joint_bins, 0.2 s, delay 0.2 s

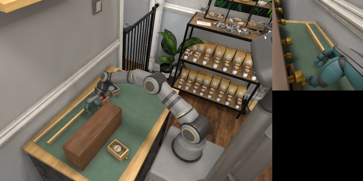R joints 20 61 13 59 31 57 -57, 602 3 63, -30 26 -92, 81 57 -10, 37, tips 12 15 104, 18 64 106, 4 64 105. Torso joints 482. Base. Camera 98 594 939, 29 -68 -68, -89 -45 7

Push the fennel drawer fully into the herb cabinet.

128 127 128 129 128 127 128 119 128 128 128 128 128 128 128 128 128 128 128 128 128
